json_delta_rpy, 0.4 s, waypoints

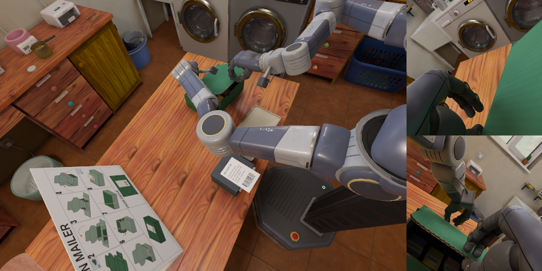R 506 15 1016, 37 1 -93, 93 4 37, 6, tips 15 35 124, 23 55 123, 6 56 123, -10 43 56, -22 42 51. L 710 36 901, 12 -13 -98, -66 73 -18, 14, tips 11 -35 123, 23 -63 125, 7 -64 125, -10 -40 66, -22 -39 60. Base. Camera 200 472 1550, 39 -31 -87, -75 -65 -10

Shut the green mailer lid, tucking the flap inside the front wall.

{"right": {"position": {"x": 3.7, "y": -0.5, "z": -26.1}, "rotation": {"roll": 0.6, "pitch": -14.0, "yaw": -0.2}, "grip": 0.00, "thumb": {"thumb_x": 0.8, "thumb_y": 15.4, "thumb_z": -5.3}, "index": {"index_x": -0.9, "index_y": -0.9, "index_z": 0.1}, "middle": {"middle_x": -0.5, "middle_y": -2.2, "middle_z": 0.4}, "ring": {"ring_x": -0.1, "ring_y": 0.3, "ring_z": -0.2}, "little": {"little_x": 0.4, "little_y": 0.0, "little_z": 0.0}}, "left": {"position": {"x": -1.8, "y": -0.5, "z": -2.9}, "rotation": {"roll": 0.0, "pitch": 0.4, "yaw": 0.0}, "grip": 0.24, "thumb": {"thumb_x": 8.4, "thumb_y": 9.2, "thumb_z": 2.3}, "index": {"index_x": 0.0, "index_y": -0.1, "index_z": 0.0}, "ring": {"ring_x": 0.0, "ring_y": 0.0, "ring_z": -0.6}, "little": {"little_x": 0.2, "little_y": 0.0, "little_z": 0.1}}, "base": {"forward": -0.2, "left": 0.0, "turn_left": 0.0}}
